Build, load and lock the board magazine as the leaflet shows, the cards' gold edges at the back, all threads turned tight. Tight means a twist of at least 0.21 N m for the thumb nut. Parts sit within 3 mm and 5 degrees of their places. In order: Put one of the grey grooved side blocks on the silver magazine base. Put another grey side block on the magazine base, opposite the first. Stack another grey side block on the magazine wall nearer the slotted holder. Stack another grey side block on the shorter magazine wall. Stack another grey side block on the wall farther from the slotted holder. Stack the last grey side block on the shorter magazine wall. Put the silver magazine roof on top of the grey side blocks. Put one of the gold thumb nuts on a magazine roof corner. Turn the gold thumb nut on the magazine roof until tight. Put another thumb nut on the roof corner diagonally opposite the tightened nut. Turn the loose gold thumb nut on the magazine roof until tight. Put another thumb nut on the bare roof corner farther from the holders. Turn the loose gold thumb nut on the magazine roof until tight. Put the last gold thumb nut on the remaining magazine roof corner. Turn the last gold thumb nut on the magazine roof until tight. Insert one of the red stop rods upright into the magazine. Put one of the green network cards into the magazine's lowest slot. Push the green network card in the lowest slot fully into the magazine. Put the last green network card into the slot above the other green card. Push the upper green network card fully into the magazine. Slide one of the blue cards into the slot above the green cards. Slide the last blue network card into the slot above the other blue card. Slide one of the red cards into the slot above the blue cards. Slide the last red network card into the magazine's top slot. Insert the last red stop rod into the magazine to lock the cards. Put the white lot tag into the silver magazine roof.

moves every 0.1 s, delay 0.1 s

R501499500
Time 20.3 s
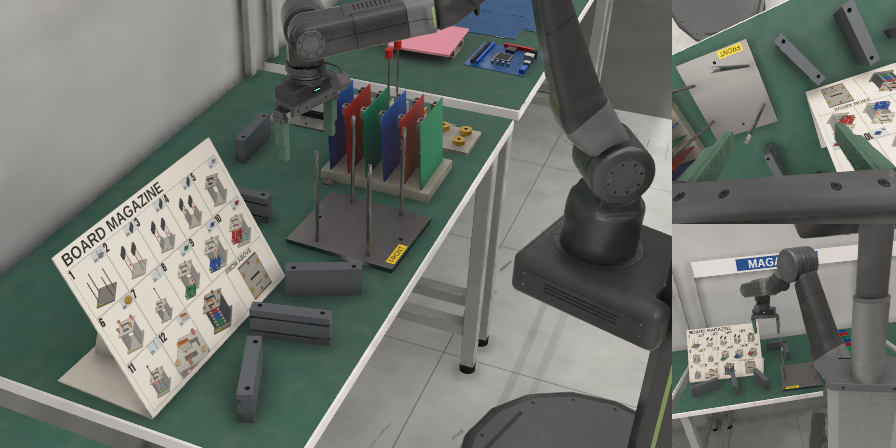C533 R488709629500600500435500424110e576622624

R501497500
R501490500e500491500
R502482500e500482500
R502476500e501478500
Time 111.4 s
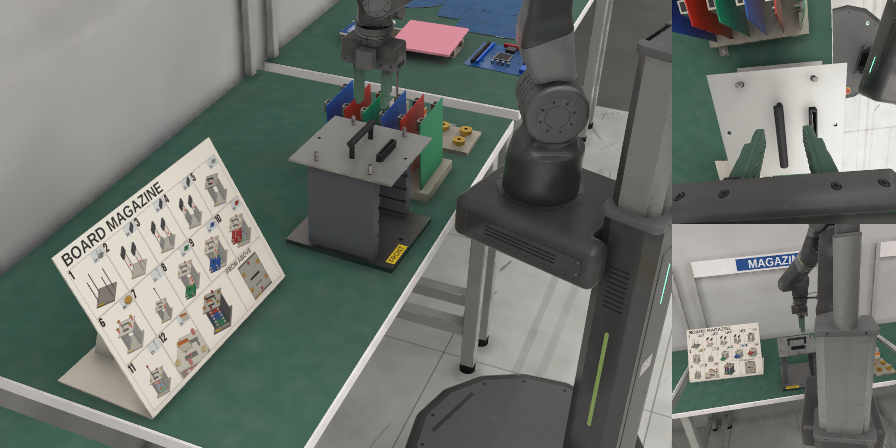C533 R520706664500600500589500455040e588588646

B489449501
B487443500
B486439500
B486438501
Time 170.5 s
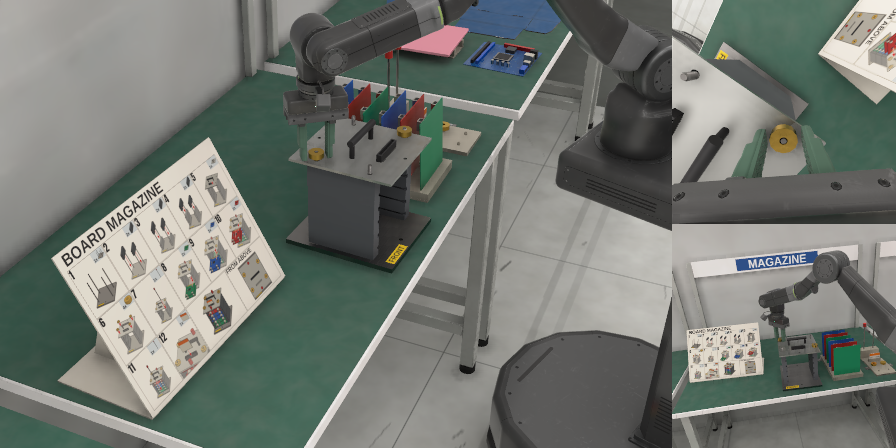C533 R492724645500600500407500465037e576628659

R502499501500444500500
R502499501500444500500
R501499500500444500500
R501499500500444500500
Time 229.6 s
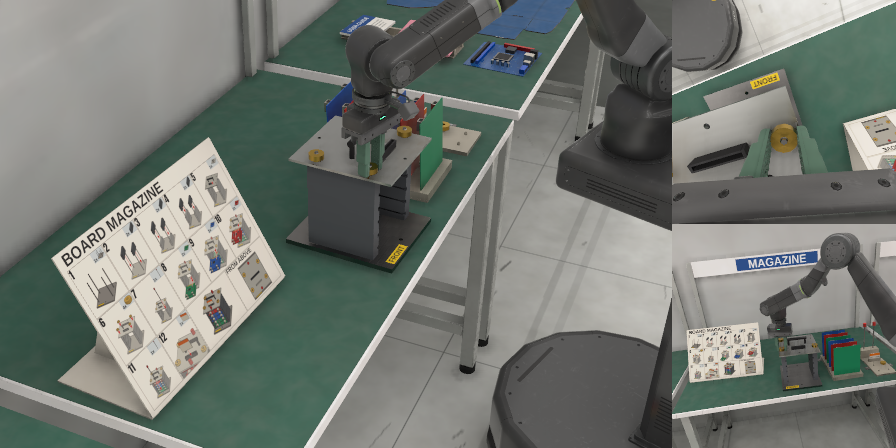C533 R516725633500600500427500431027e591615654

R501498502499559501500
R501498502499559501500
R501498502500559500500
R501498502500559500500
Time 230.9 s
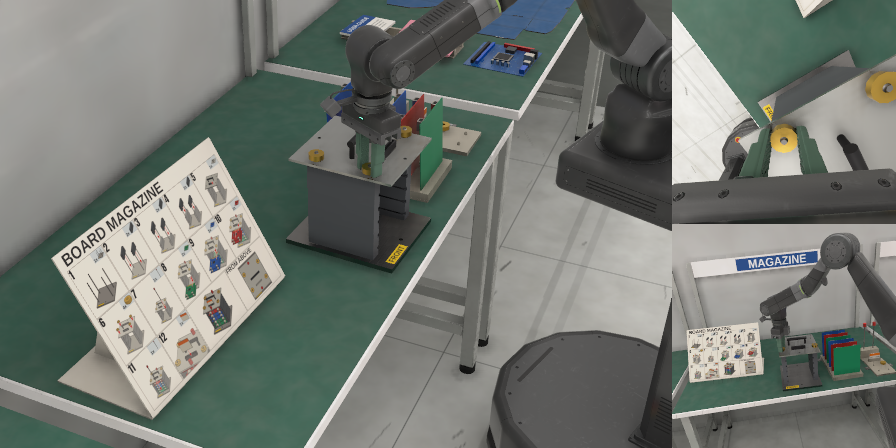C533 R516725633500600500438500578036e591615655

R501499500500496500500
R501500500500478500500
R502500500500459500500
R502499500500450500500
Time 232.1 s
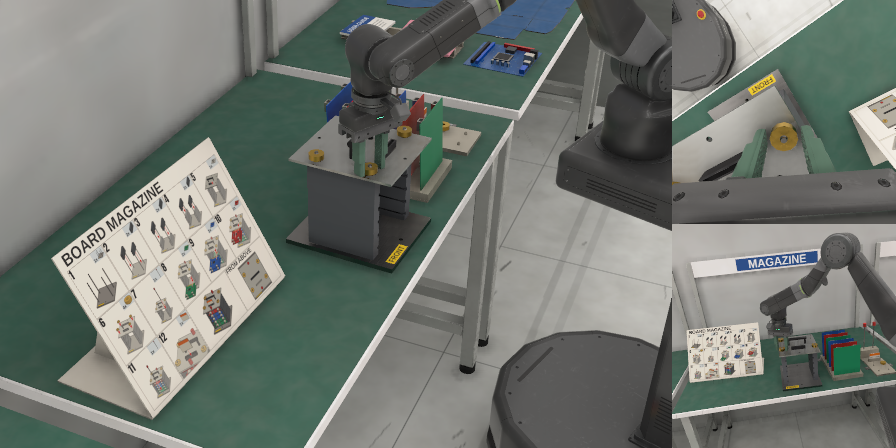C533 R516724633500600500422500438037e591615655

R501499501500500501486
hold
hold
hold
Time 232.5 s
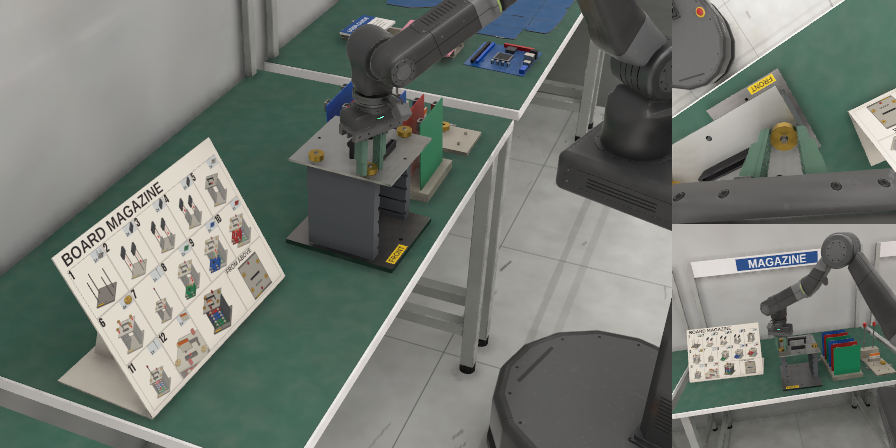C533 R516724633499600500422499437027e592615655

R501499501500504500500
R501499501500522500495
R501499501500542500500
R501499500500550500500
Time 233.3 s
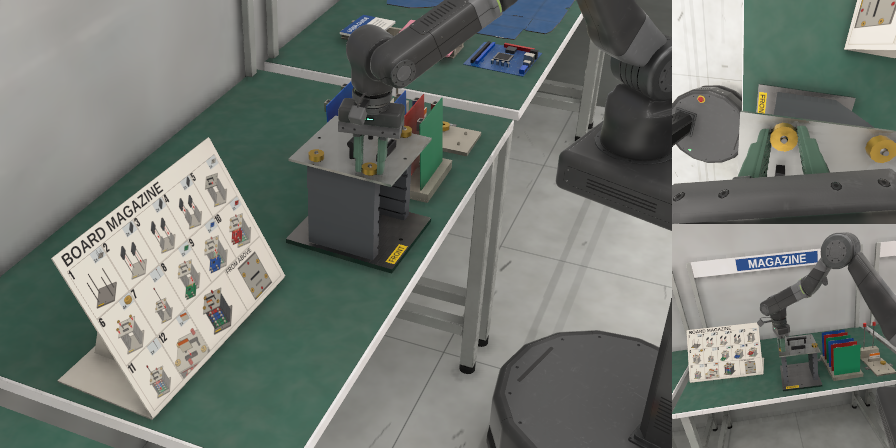C533 R516724633500600500405500532029e592615655

R501499500500512500500
hold
hold
R501499501500500500513
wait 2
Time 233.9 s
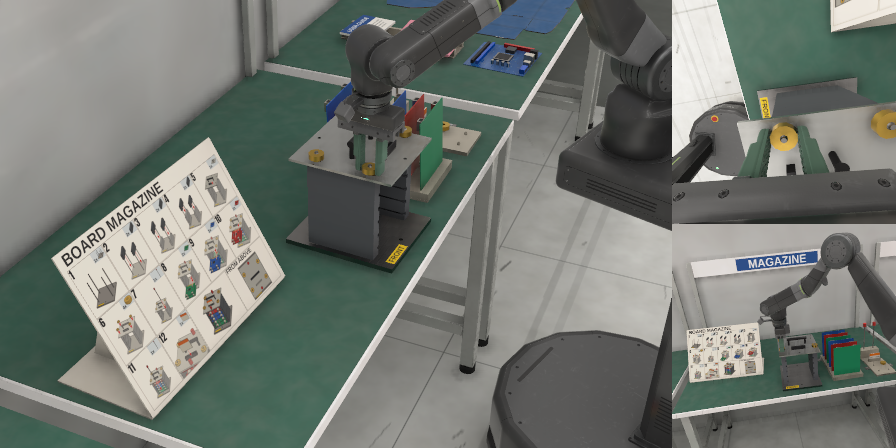C533 R516724633500600500413500549029e592615655

hold
hold
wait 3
R501489500
R501478501
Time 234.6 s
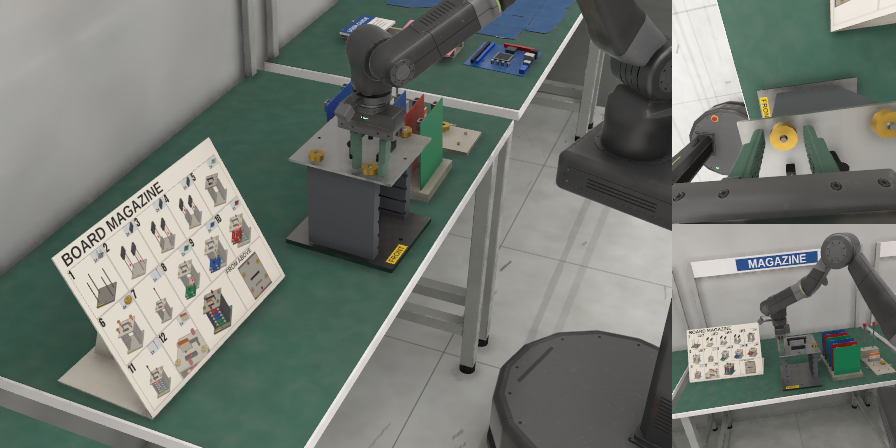C533 R516724633500600500413500549042e592615655

R505468506500496501500
R510464514500492500500
R518470526500485500500
R525482537500478500500
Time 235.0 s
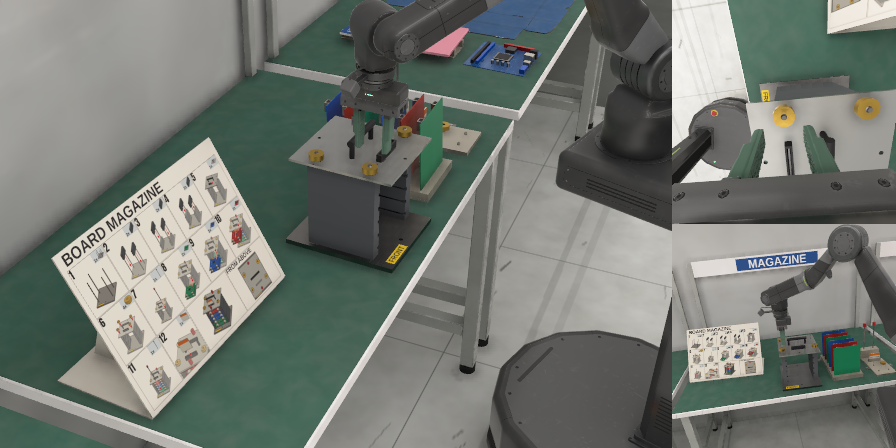C533 R518712636499600500410499544042e597609659

R531493546500473500500
R535502550500471500500
R536510552501470500500
R536515552501469499500
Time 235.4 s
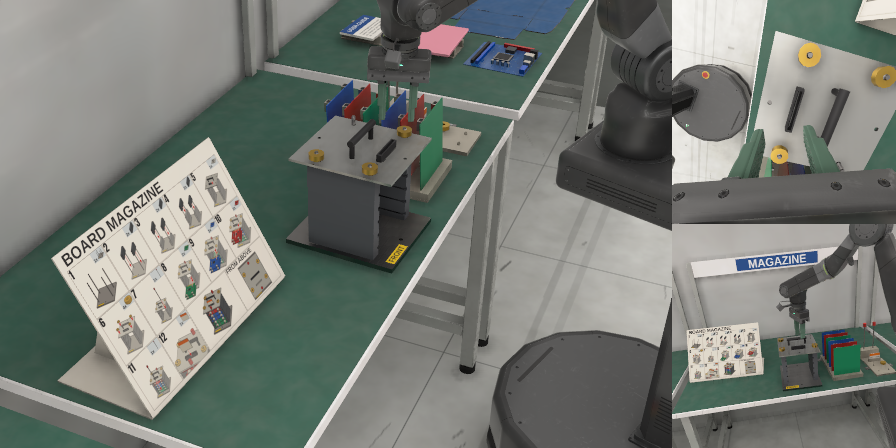C533 R531708655499600500400499506042e609600669

R535518551501469499500
R534519551501470500500
R534520551500470500500
R533522551500470499500
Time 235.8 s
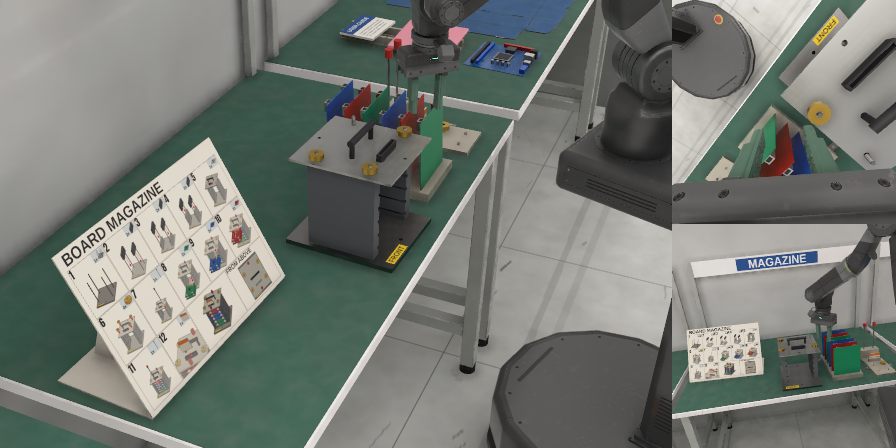C533 R546716678499600500408499461042e616596678

R531523551501471499500
R530523551501472500500
R528524552501472500500
R525525553501473500500
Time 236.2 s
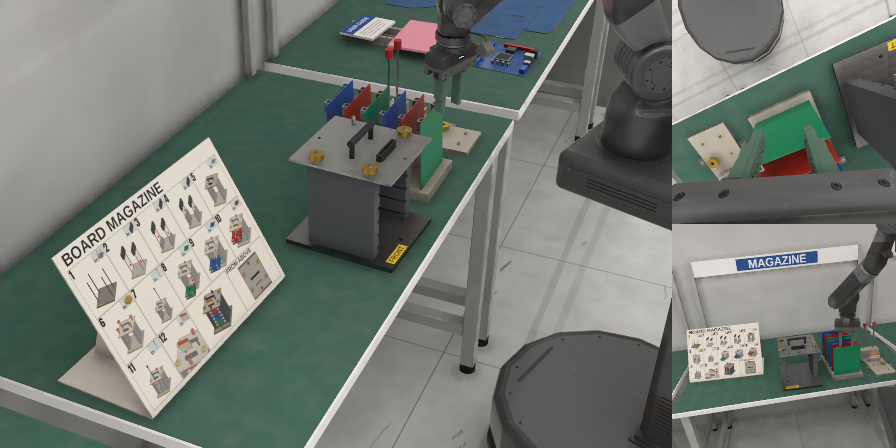C533 R560726701500600500434500425042e616595687

R522526553501475500500
R518527554501477500500
R512529555501479499500
R505530556501482499500
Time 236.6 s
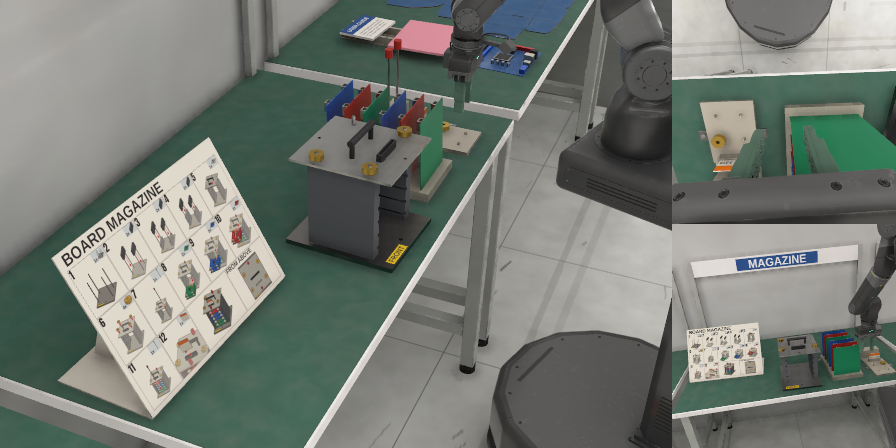C533 R570738724500600500467500405042e609599699

R497532555500486500500
R491533554500489500500
R488532550501491500500
R488529543501493500500
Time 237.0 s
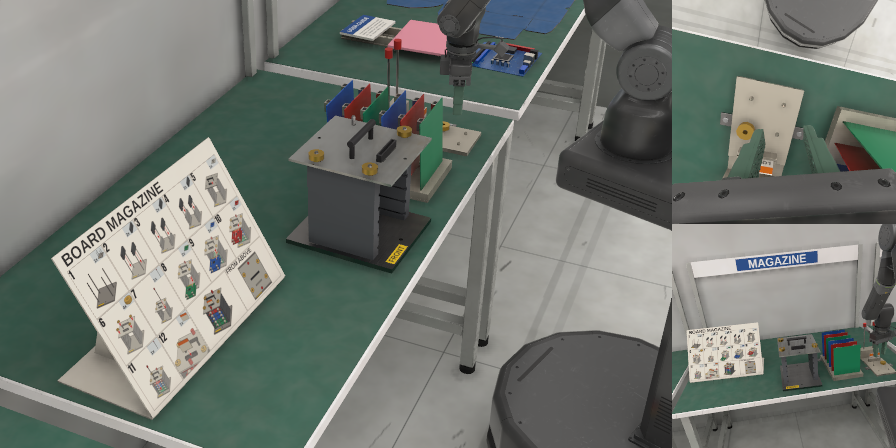C533 R569752748500600499490499401042e596610717

R491523531501496501500
R494515520501498501500
R497507509501499500500
hold
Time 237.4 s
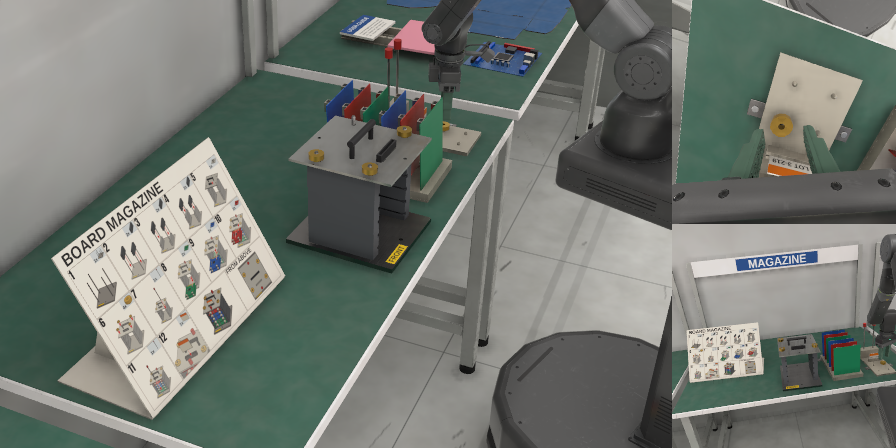C533 R565762763500600500497500400042e589620729

hold
hold
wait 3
R500499499
hold
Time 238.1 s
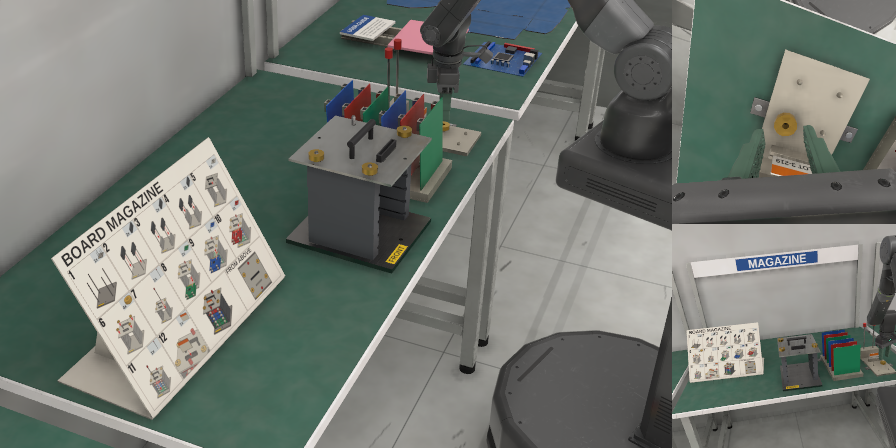C533 R565763763500600500497500400042e589621729

hold
R501500499
hold
R501501499
R501508499
R501517499
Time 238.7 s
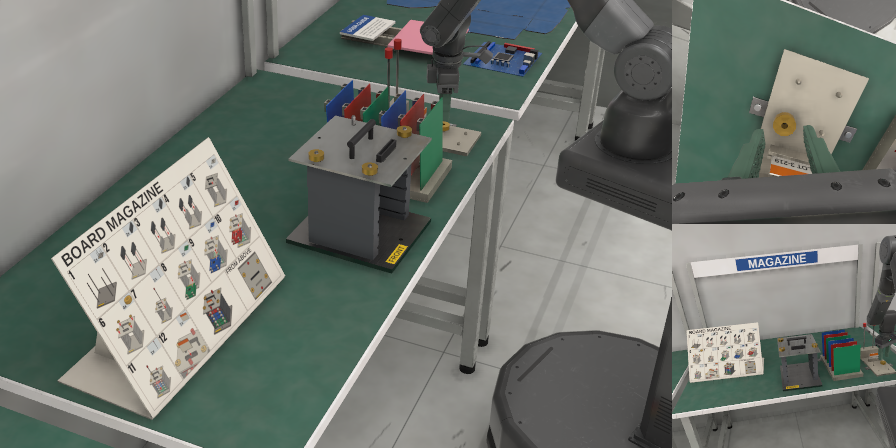C533 R565763763500600500497500400042e588621729

R500520500
R500518500
R501510500
hold
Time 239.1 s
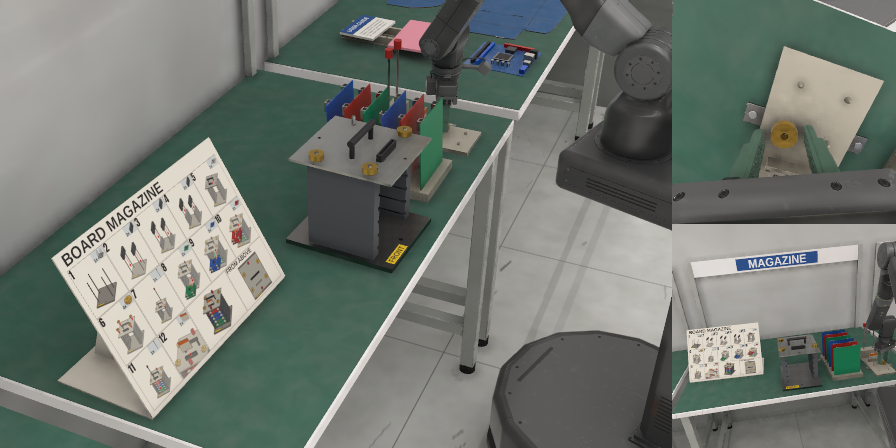C533 R565771763500600500497500400042e584627732

hold
R501499499500500500481
hold
hold
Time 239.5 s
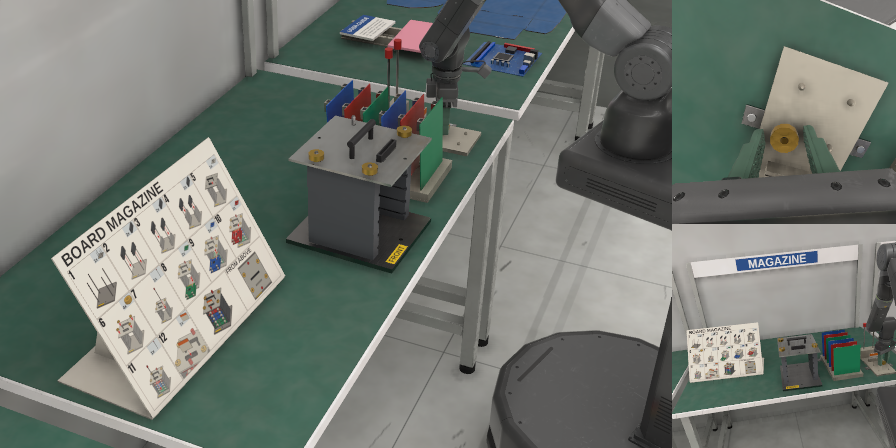C533 R565772763500600500497500400042e584628732

hold
hold
hold
R501493500500500500495
R501487499500499500500
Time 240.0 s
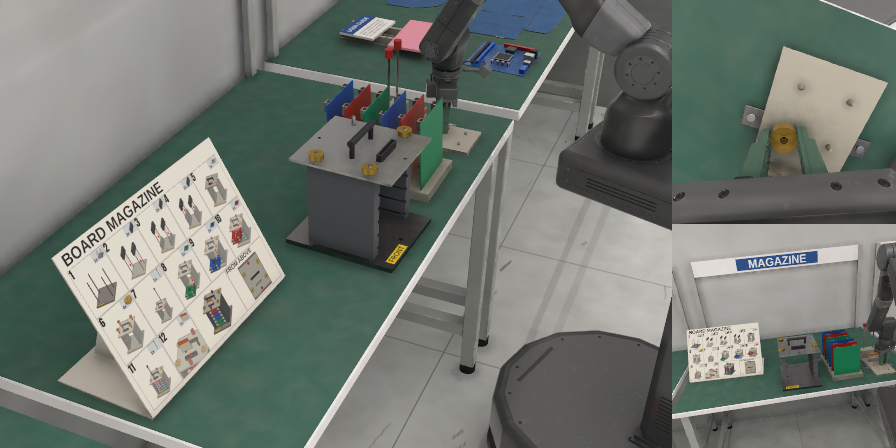C533 R565772763501600500497500400027e584628732

R502483494500496500500
R503481488500491500500
R506475476500482500500
R510470464500473500500
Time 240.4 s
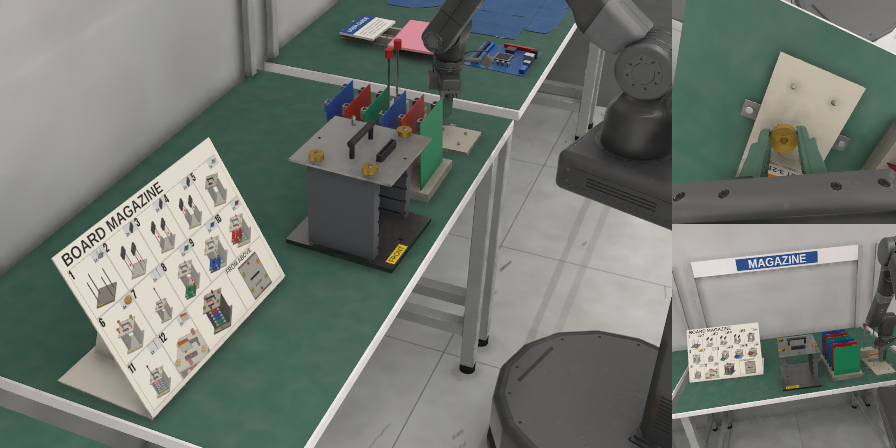C533 R566764759500600500508500400027e587622728

R512465456500466500500
R512463451500462500500
R512462449500461500500
R510462449499460500500
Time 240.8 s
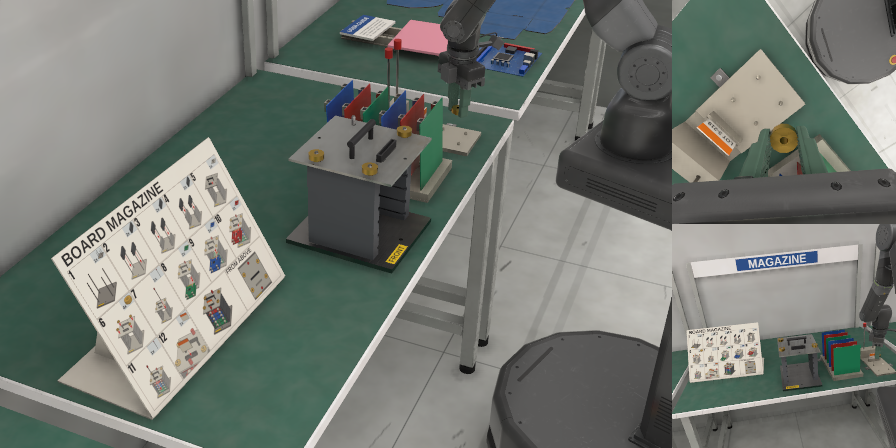C533 R571748739500600501558501418027e597608712

R503463449499457500500
R496465450499454499500
R486468451499452499500
R474471453499450500500
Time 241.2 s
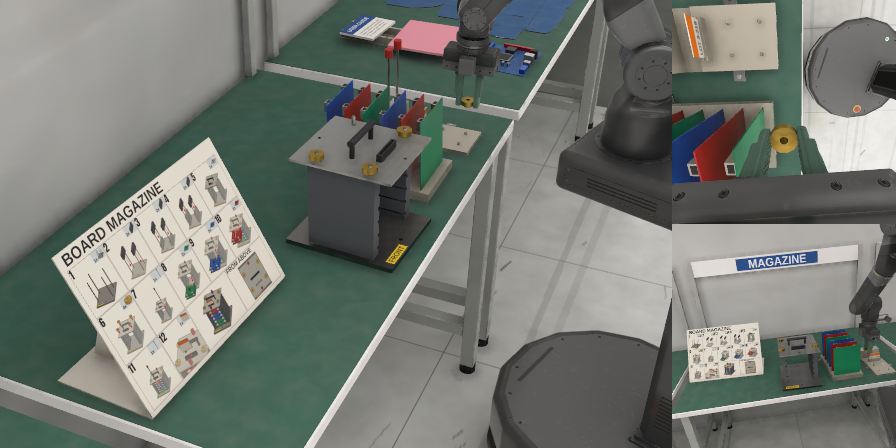C533 R571733717500600501596500472027e613596695

R464475458499449500500
R456480462499450500500
R449484467500452500500
R445488471500454500500
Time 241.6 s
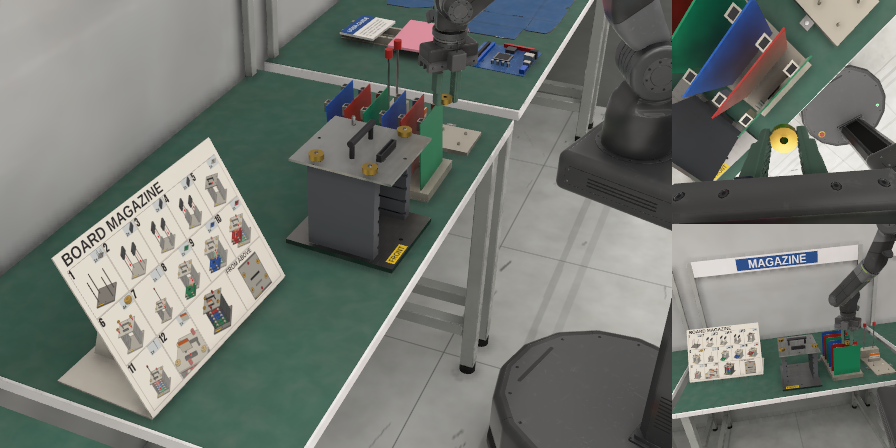C533 R554723699500600501588499547027e616595687

R444490474499455500500
R445491475499456501500
R449492477499460501500
R456494480499465501500
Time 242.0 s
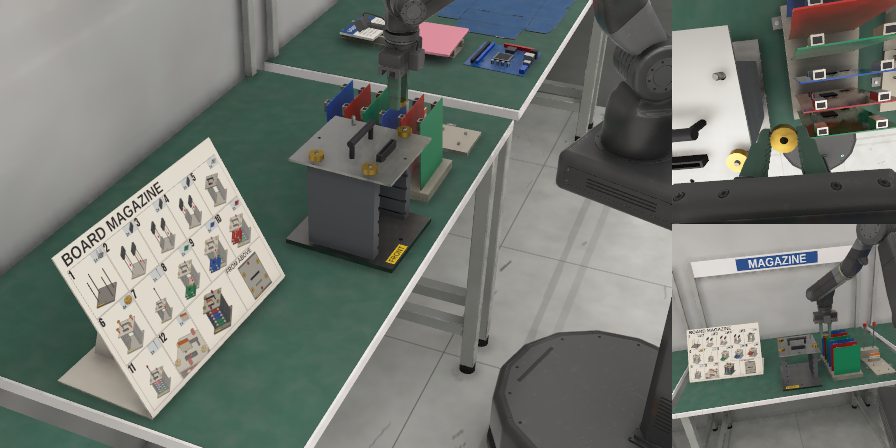C533 R529718687500600500539499592027e603601681

R467496486500474501500
R479498491500483501500
R490499496500491500500
hold
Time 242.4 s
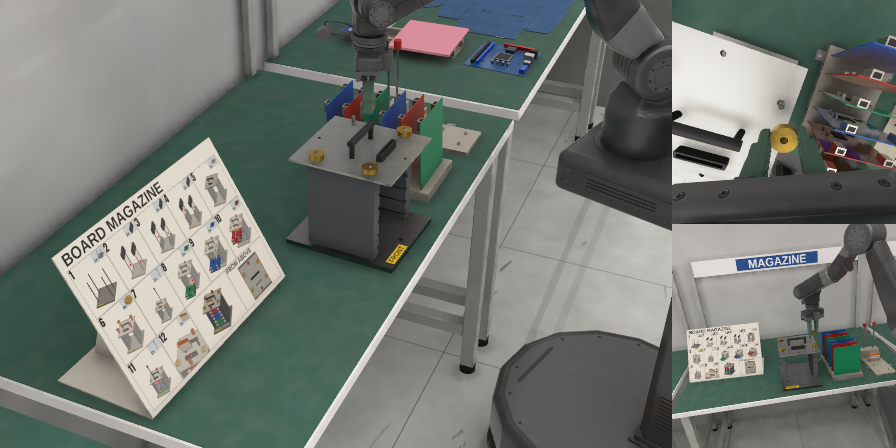C533 R516717681500600500504500600027e594607678

hold
R502499500
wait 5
R502499501
hold
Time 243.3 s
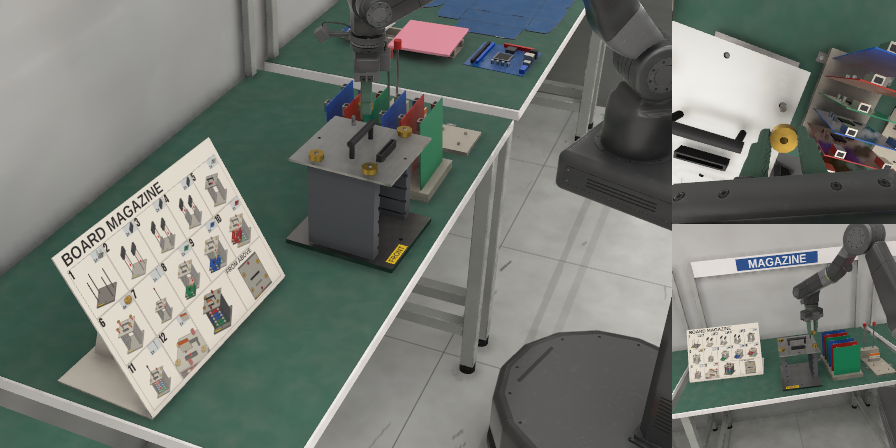C533 R516717681500600500504500600027e593608678

R502499501
hold
hold
R495500500
R488501501
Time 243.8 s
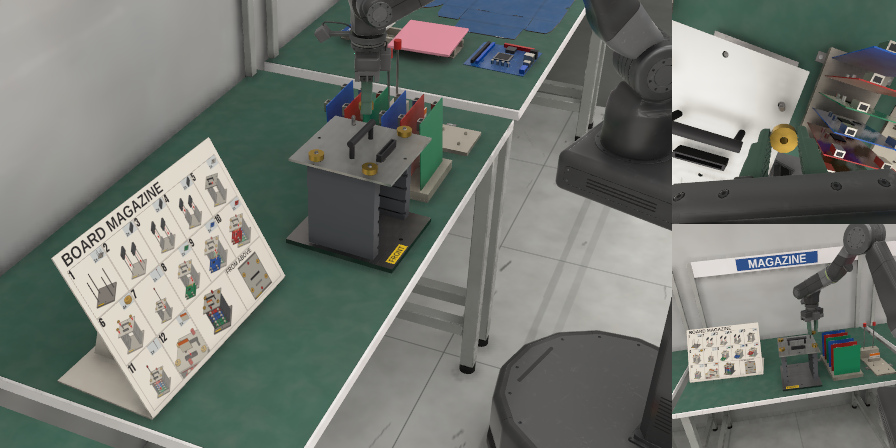C533 R516717681500600500504500600027e594608678

R486502501
R489502501
R494503501
R499505500
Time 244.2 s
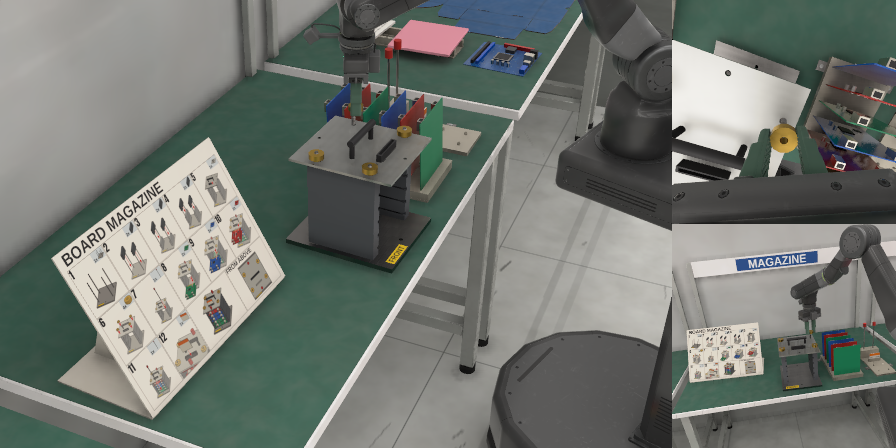C533 R510719681500600500504500600027e589611678

R501506500
R501506500
hold
hold
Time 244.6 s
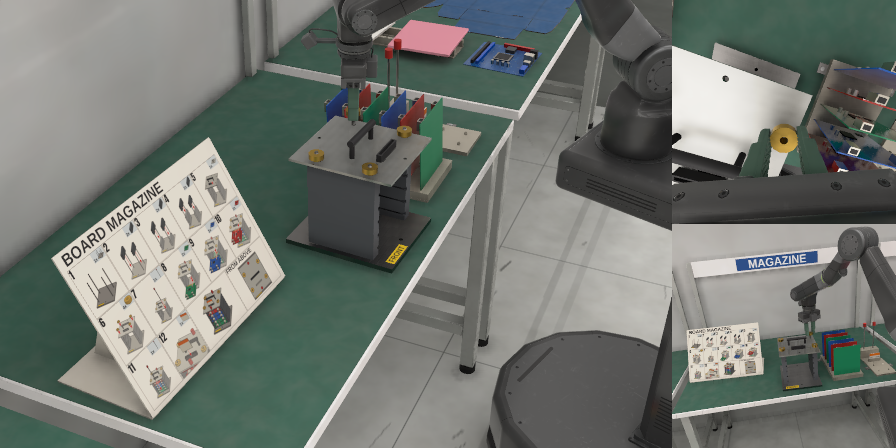C533 R510721681500600500504500600027e587612677

R502499500
hold
hold
hold
R501502500
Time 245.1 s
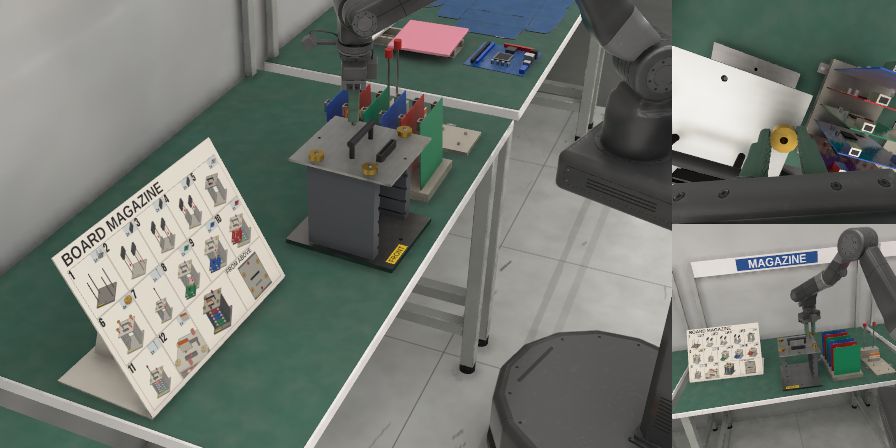C533 R510722681500600500504500600027e587612677

R501505500
R501506500
R501505500500504501500
R501502500500525501500
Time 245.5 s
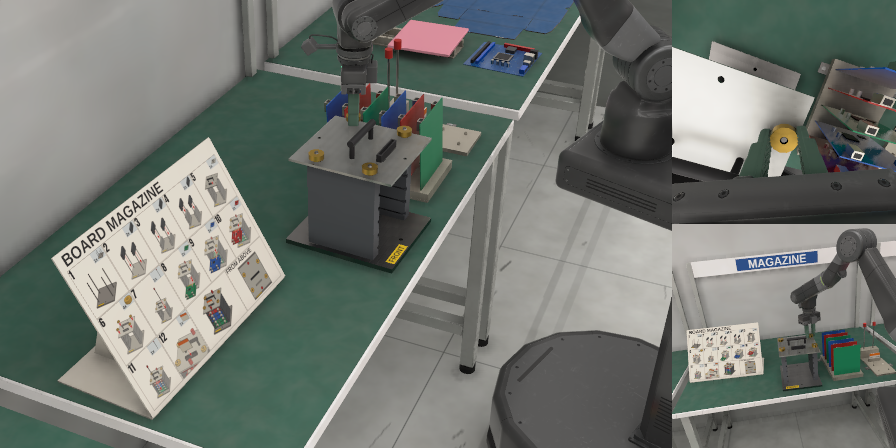C533 R510724681500600500504500600027e586613677

R501502500500547500500
R501502500499557500500
R501502500499559500500
R501502500500560500500
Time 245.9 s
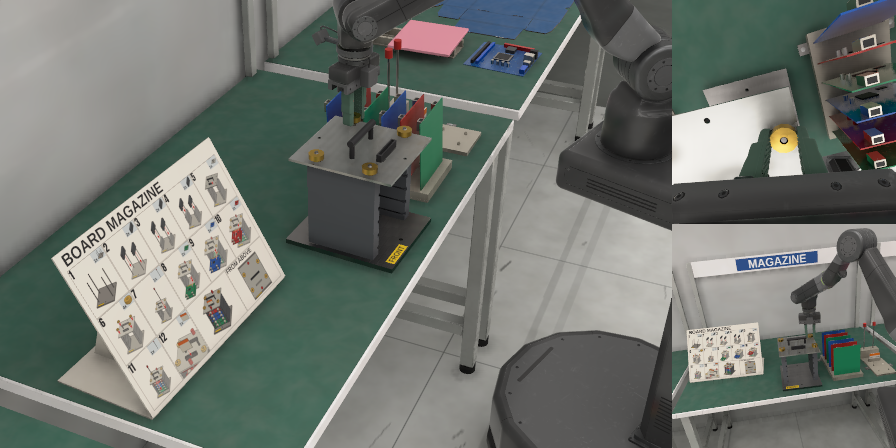C533 R510724681500600500567500574027e586613677

R500502500500560500500
R500502500500559500500
R500502500500559500500
R500502500500560501500
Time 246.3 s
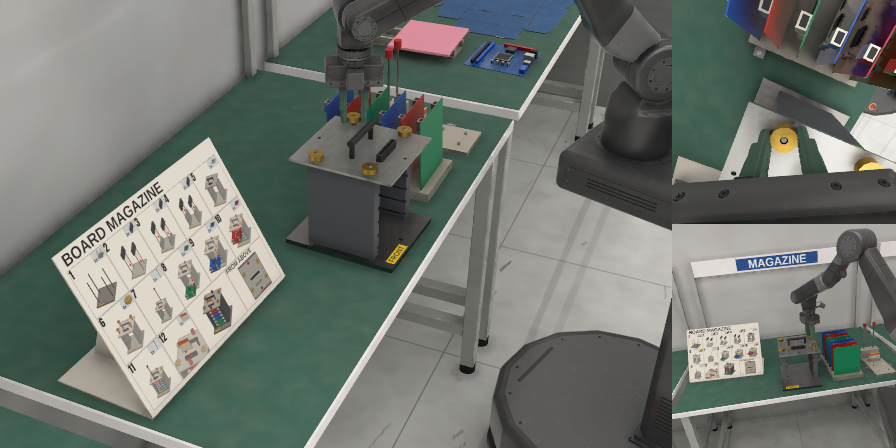C533 R510724681500600500600500494027e586613677

R500502500500560501500
R500502500499559500500
R500502500499559500500
R500502501500560501500
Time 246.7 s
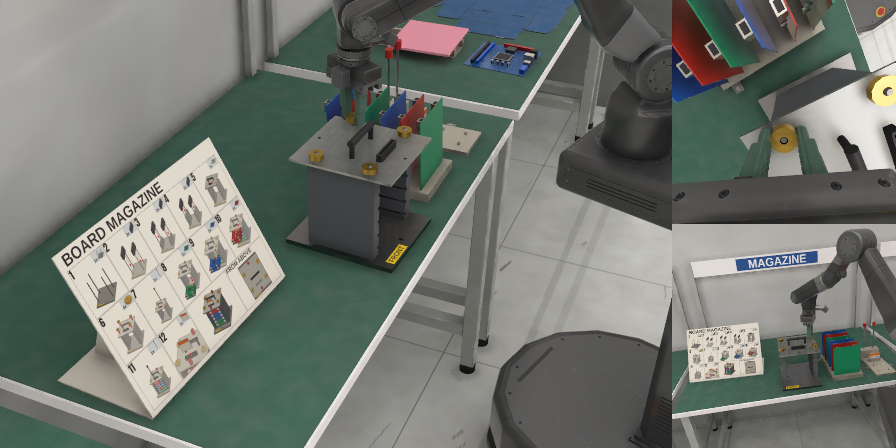C533 R510724681500600500557500418027e586613677

R500502501500560501500
R500502501500560500500
R500501501500560500500
R501501501500559501500
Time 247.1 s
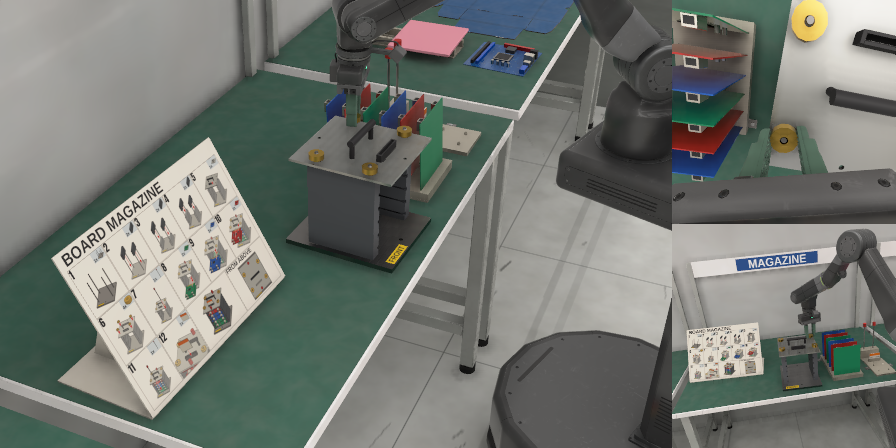C533 R510724681500600500470500404027e586614677

R501501501500559501500
R501501501500560501500
R501501501500560501500
R501501501500559501500
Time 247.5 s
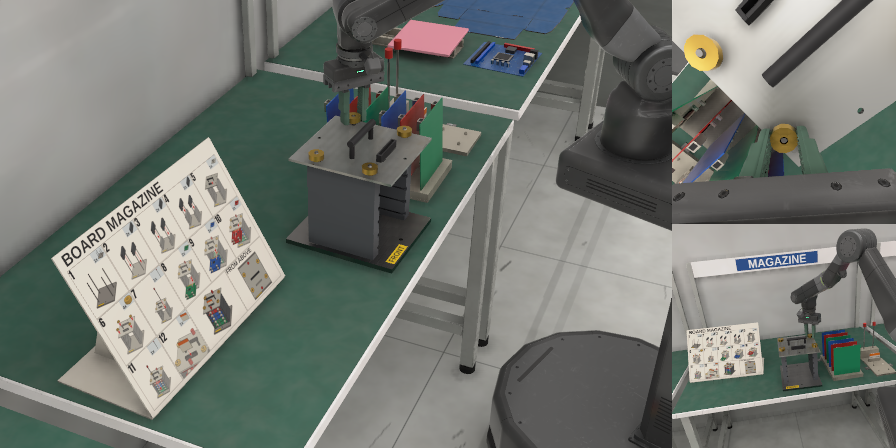C533 R510724681500600500407500464027e586613677

R501501500500555501500
R501501500500535501500
hold
hold
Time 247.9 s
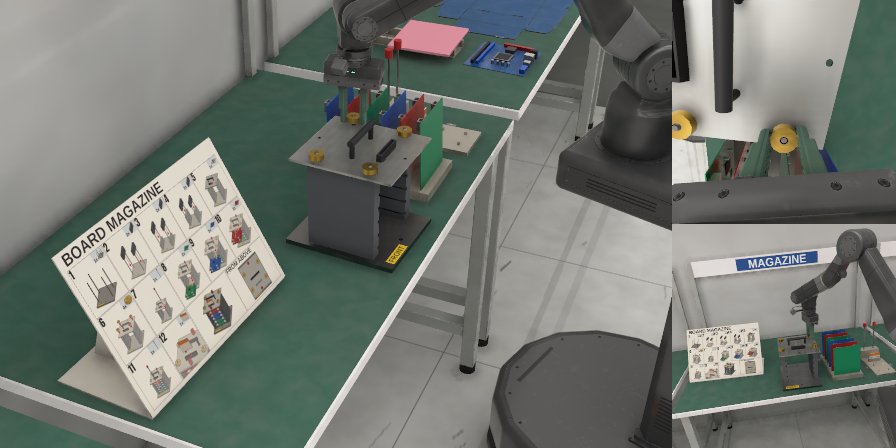C533 R510724681500600500403500526027e586613677

R501501501500501500500
hold
hold
R501500500500500500510
R501499500500496500500
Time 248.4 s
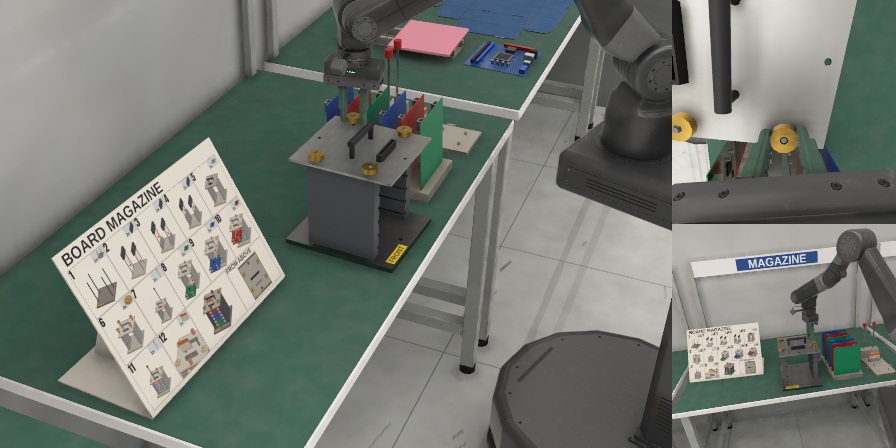C533 R510724681500600500404500527027e586613677

R501499500500476500500
R501499500500455500500
R501499500500446500500
R501499500500445500500
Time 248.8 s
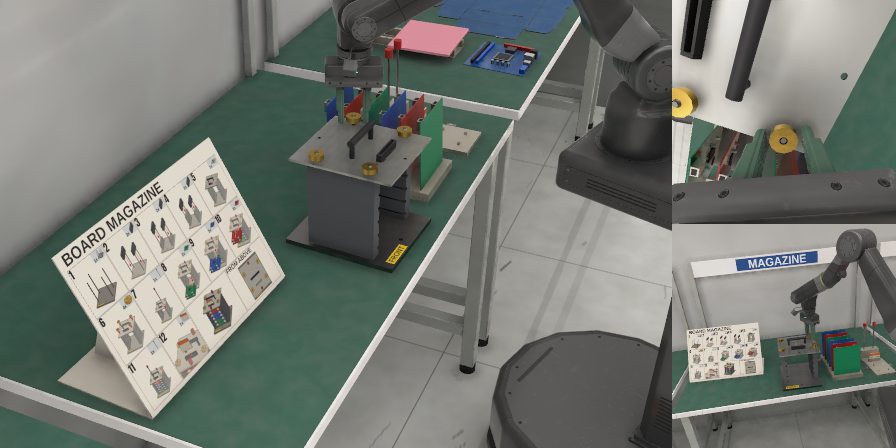C533 R509724681500600500400500491037e586613677

R501499500500444500500
R502499500500444500500
R502499501500444500500
R501499501500444500500
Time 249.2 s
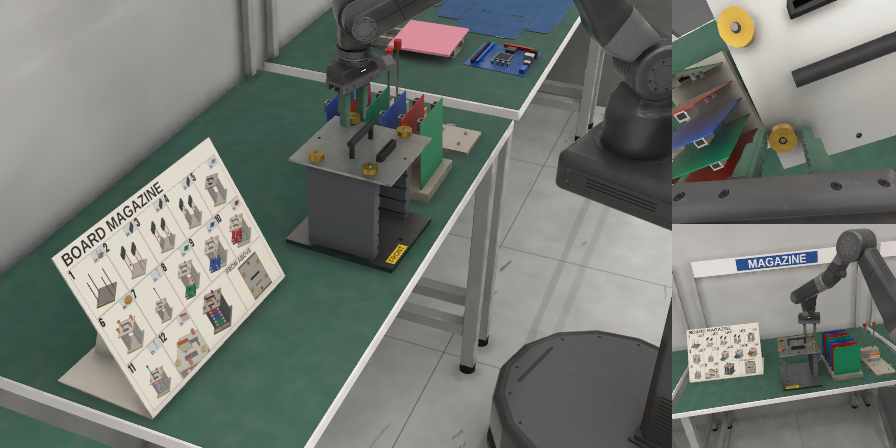C533 R509724681500600500441500419037e586613677

R501499500500444500500
R502499500500444500500
R502499500500444500500
R501499500500444500500
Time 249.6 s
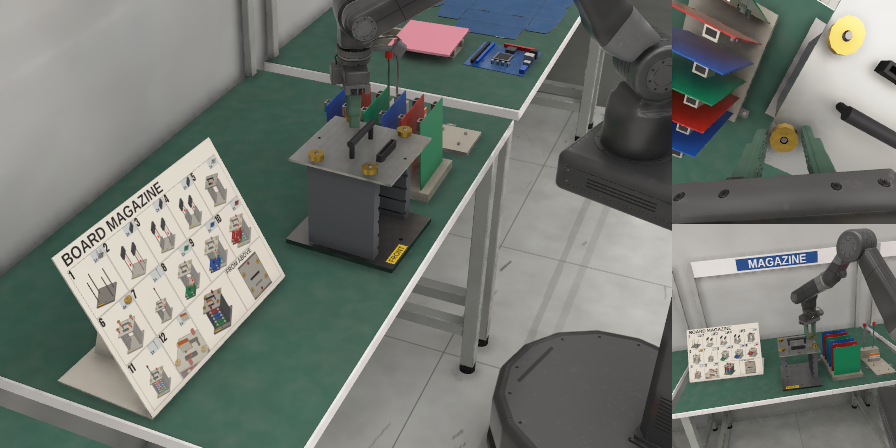C533 R510724681500600500523500403037e586613677

R501499500500445500500
R501499500500445500500
R501499501500444500500
R501499501500444501500
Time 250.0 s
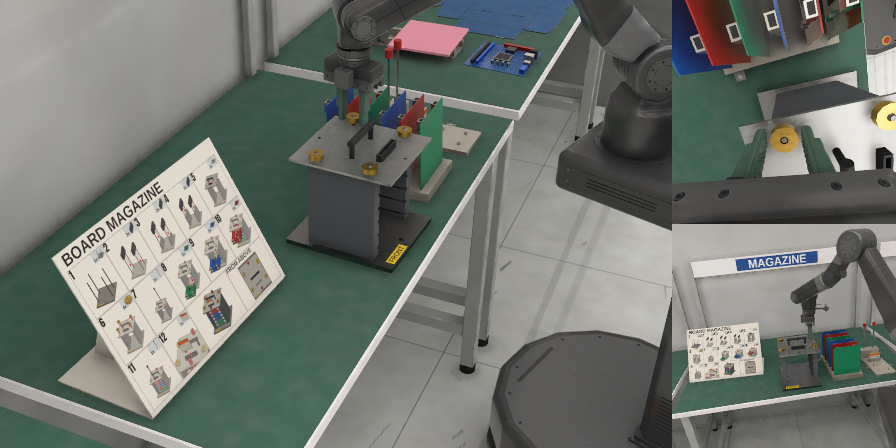C533 R509724681500600500588500453037e586613677

R501499500500444501500
R502499500500444500500
R502499500501444500500
R501499500500444501500
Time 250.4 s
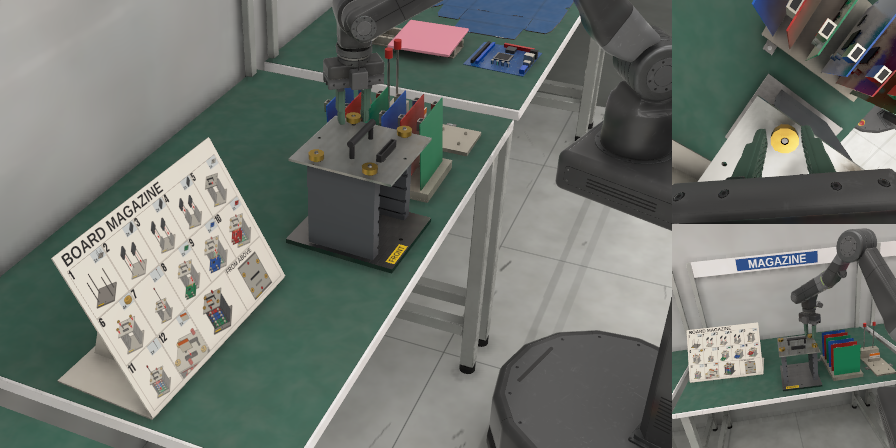C533 R509724681500600500593500536037e586613677

R501499500500444500500
R502499500500448500486
R502500500500468500500
R501499500500493500500
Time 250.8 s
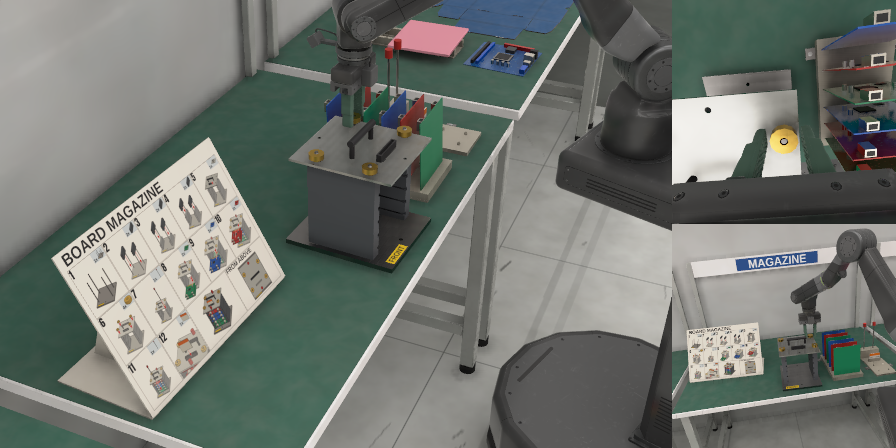C533 R509724681500600500536500593037e586613677

R501499500500523500500
R501499500500547501500
R501499500500557501500
R501499500500559500500
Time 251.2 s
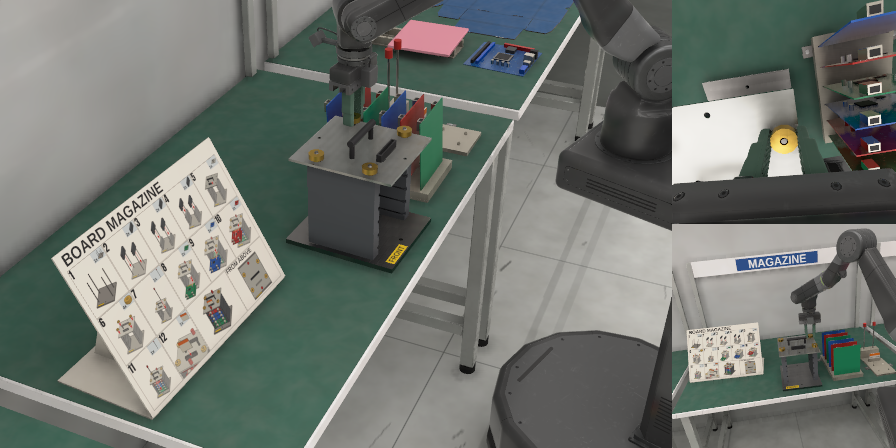C533 R509724681500600500560500580027e586613677

R501499500500559500495
R501499500500559500500
R501499500500559500500
R501499500500559501500
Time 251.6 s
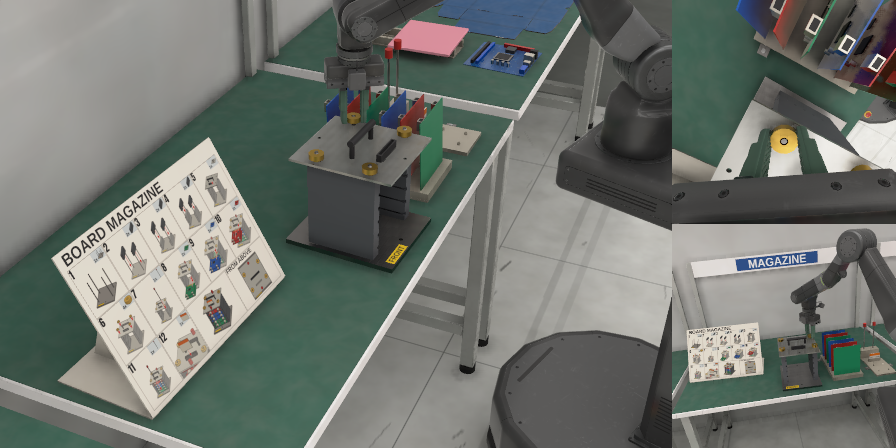C533 R510724682500600500600500503027e586613677

R501499500500559501500
R500499500500559500500
R500499500500559500500
R500499500500558501500
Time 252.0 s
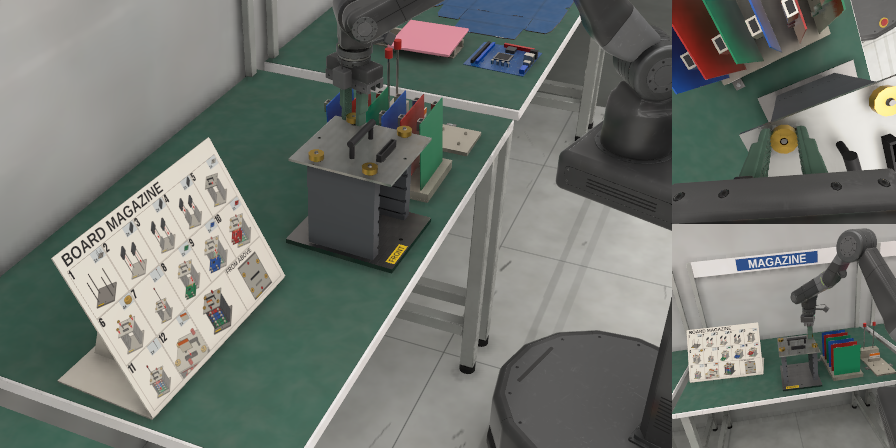C533 R510724681500600500564500423027e586613677

R500499500500558501500
R500499500500559501500
R500499500500559501500
R500499501500559501500
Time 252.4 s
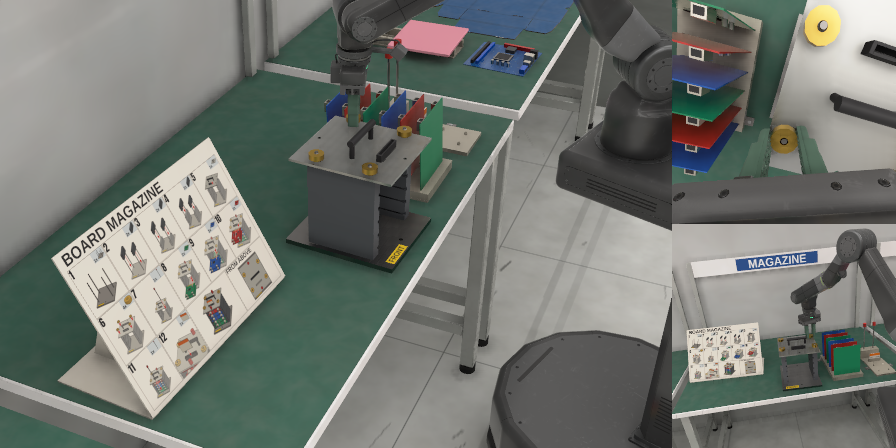C533 R510724681500600500480500402027e586613677

R500499501500559501500
R500499501500559501500
R500499501500559501500
R500498501500559500500
